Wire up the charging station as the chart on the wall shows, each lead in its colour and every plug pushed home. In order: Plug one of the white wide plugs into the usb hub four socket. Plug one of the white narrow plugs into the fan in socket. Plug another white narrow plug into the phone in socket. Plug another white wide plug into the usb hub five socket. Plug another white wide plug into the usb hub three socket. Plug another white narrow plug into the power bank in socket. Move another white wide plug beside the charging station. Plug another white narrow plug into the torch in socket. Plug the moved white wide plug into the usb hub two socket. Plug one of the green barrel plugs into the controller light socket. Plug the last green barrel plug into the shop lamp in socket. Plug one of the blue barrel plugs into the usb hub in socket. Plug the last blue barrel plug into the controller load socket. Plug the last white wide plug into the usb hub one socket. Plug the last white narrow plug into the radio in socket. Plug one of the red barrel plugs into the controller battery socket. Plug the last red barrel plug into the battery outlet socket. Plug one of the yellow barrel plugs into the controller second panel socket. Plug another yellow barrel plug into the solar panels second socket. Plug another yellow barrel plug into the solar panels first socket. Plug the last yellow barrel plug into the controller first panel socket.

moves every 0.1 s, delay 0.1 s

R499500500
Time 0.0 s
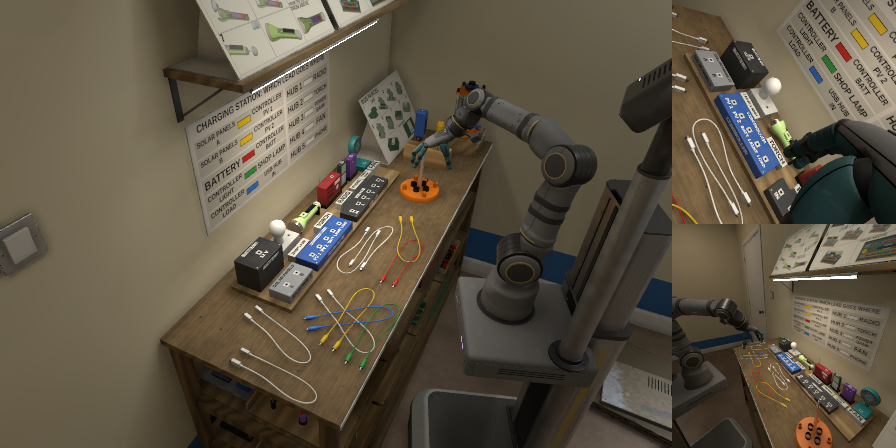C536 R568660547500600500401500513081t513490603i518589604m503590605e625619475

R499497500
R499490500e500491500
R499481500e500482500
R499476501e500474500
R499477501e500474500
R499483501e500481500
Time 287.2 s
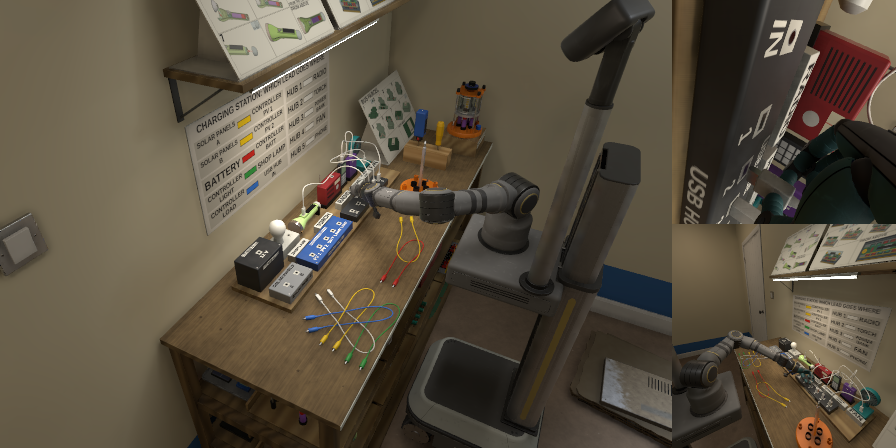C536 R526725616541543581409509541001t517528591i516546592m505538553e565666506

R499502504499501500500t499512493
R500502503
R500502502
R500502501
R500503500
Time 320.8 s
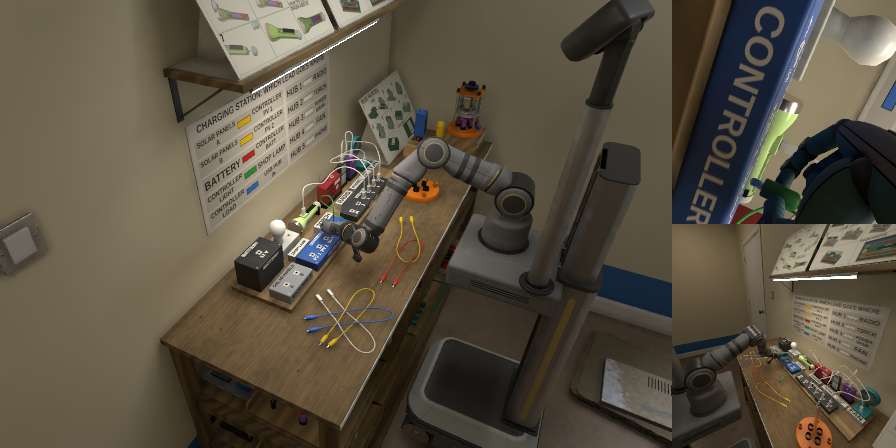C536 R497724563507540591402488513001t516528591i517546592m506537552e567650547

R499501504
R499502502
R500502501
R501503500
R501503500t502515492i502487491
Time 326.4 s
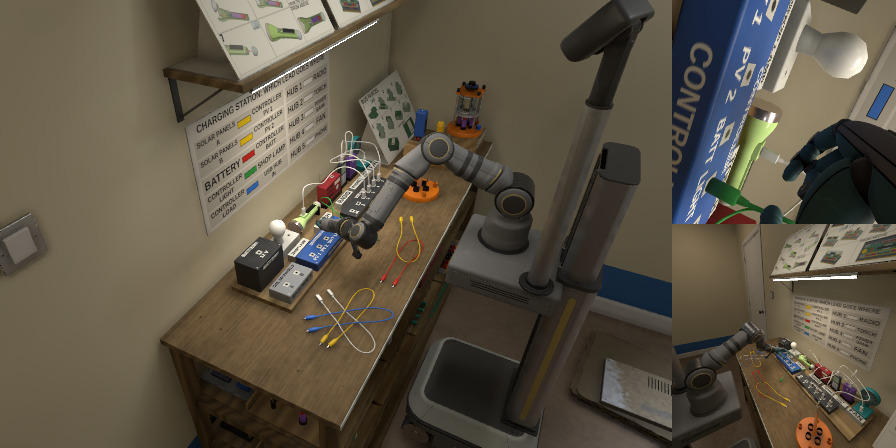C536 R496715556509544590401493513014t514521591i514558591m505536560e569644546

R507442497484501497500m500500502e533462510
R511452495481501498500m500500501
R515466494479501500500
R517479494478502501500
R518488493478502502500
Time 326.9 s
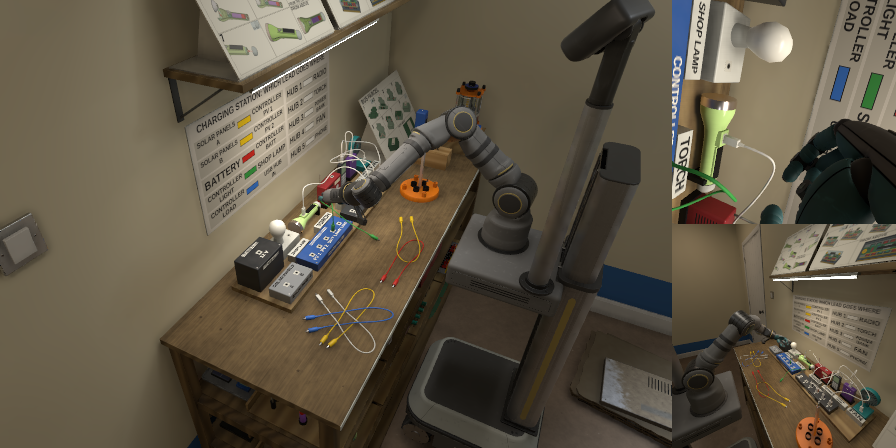C536 R499693554510563577401499514013t514521590i514557591m505537562e583628550

R518491492478503503500
R519492492478503504500
R519493492478503504500
R519493493478502504500
R519493492477502504500
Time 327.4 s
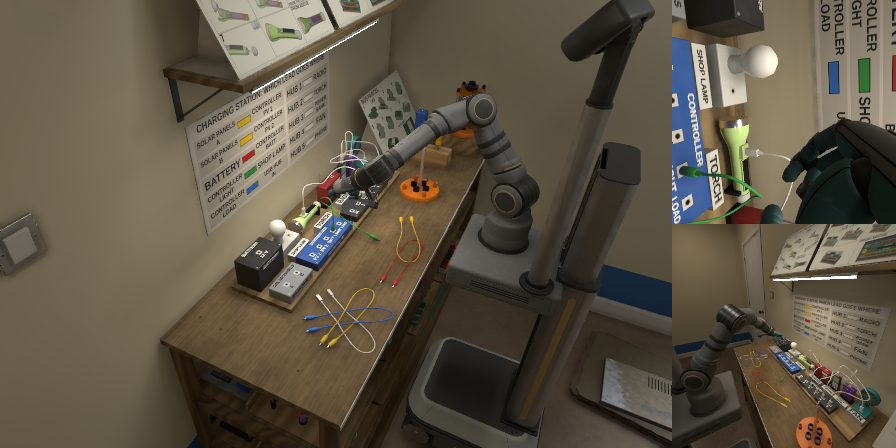C536 R507689550509584553402500517013t514521590i514557591m505537562e596620553

R519493493477502504500e532490508
R519494493477502503500
R519494493478502503500
R519494493478502504500
R518494493479503504500
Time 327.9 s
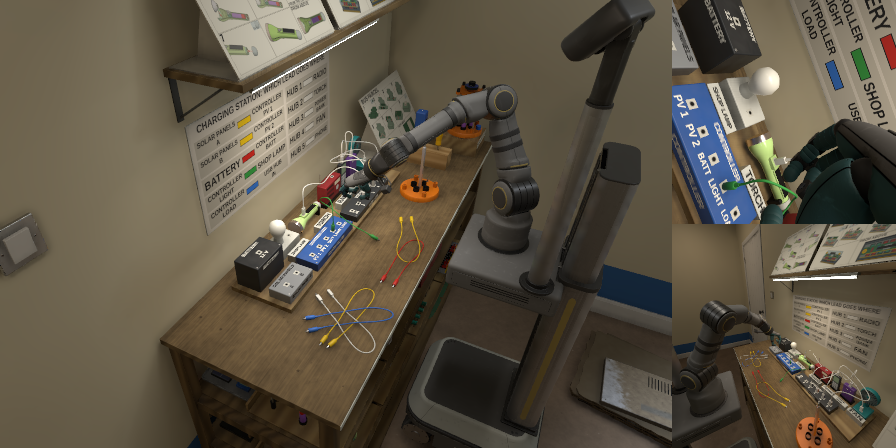C536 R515687545505597523402500520013t514521590i514557591m505537562e609616556

R516495494481502504500
R513495495484502503500
R510496496488501502500
hold
hold
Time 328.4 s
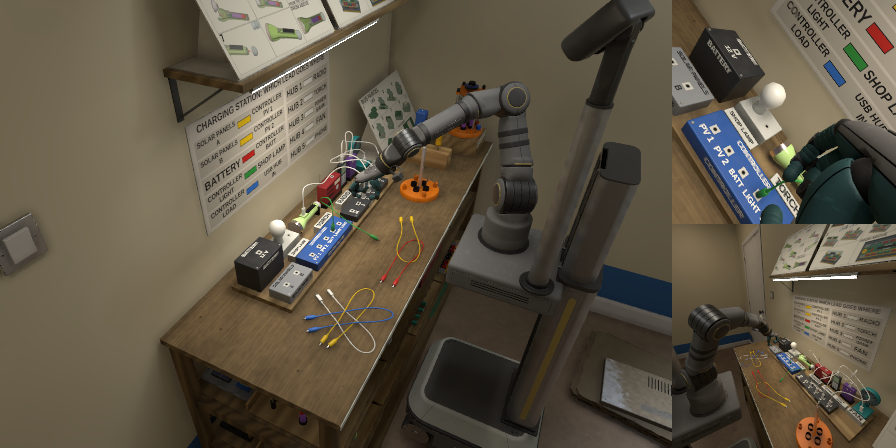C536 R521685541499600498403500523013t514521590i514557591m505537562e619618563

R500500500499500500500
hold
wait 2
R499500502500500501500
R495499506502500502500
R488499512504499505500
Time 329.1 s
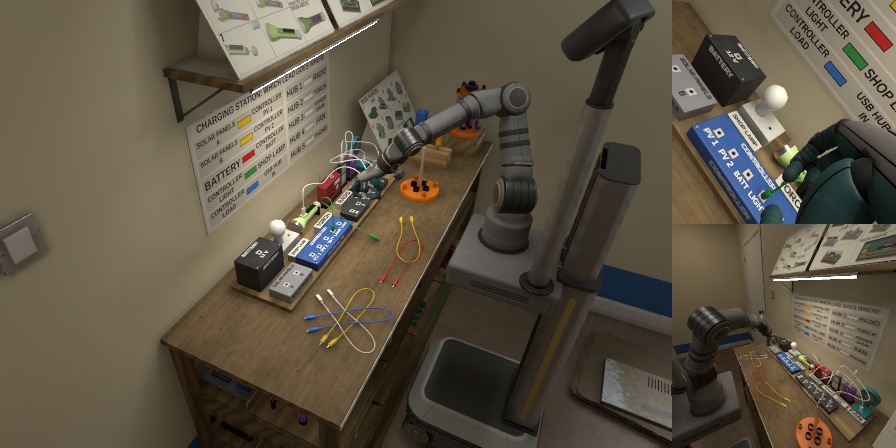C536 R521685541499600495403500523013t514521590i514557591m505537562e620618564

R479497520508497509500
R472496527511495512500
R467493533514493515500
R464491537518489517500
R463488540521485518500e489494486
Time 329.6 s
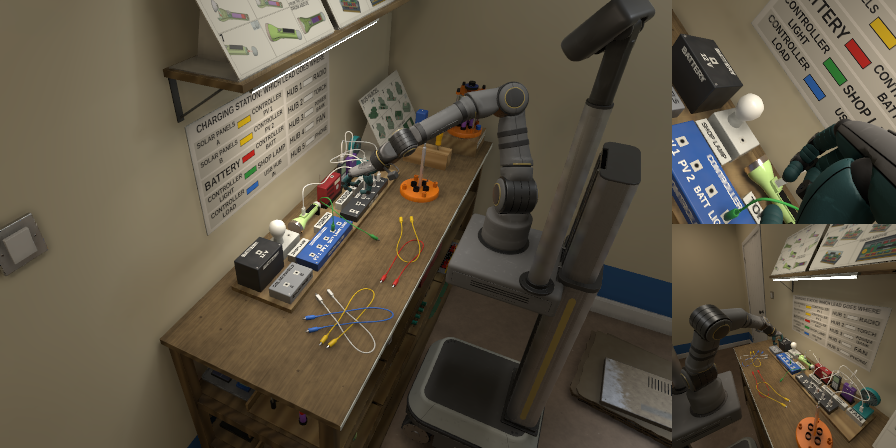C536 R513684550487599506403486518013t514521590i514557591m505537562e618617562

R464485539522480517500e488494485
R469483535521475515500e488495485
R475485527516471511500e487497488
R483489518509468506500e486501494
R492495508500467501500e484505501
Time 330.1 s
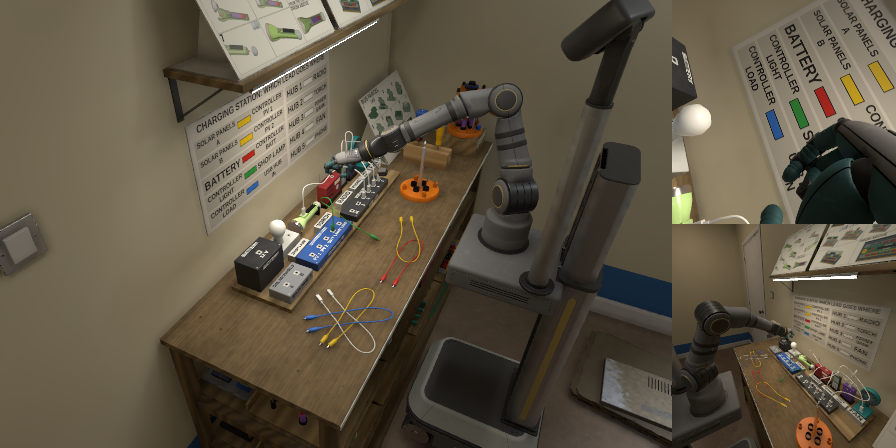C536 R498678565460588525409463482013t514521590i514557591m505537562e612615557

R501502501492468495500e482509506
R511508496486469490500e479510507
R521512494483470485500e477512507
R530514494483472480500e476513506
R537514496485473476500e475514505
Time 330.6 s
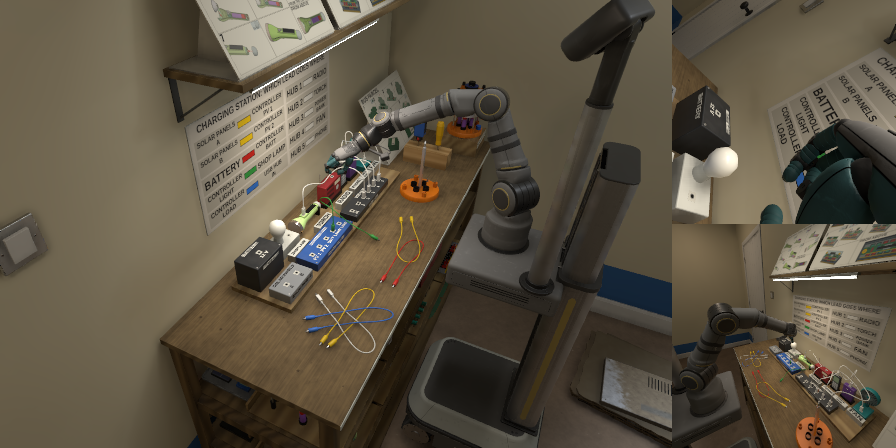C536 R498679565460592497423464446013t514521590i514557591m505537562e605618558

R543512499488475473500e476513503
R546510502490478471500e476513501
R547506504492481470500e478512499
R545501506494484471500e480511498
R540497506496486473500e482510497
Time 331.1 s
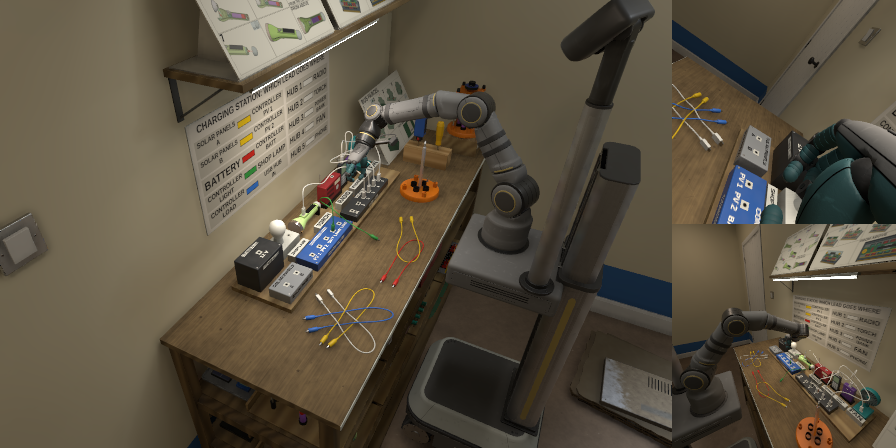C536 R517684564501596472435480427013t514521590i514557591m505537562e595624559

R535494506498489476500e485508497
R528493505499491480500e487507497
R521494504499493484500e490506498
R513495503499496490500e493505499
hold
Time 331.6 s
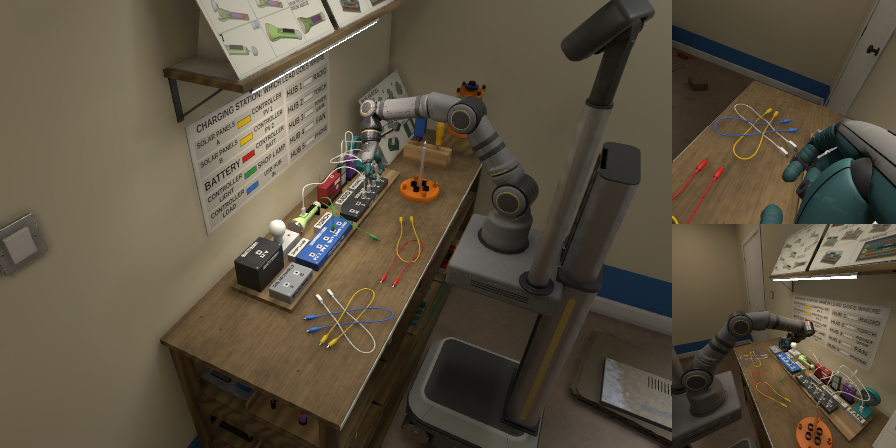C536 R532682566537589472443498418013t514521590i514557591m505537562e590626558

R502499501500499498500
hold
R500500500
hold
hold
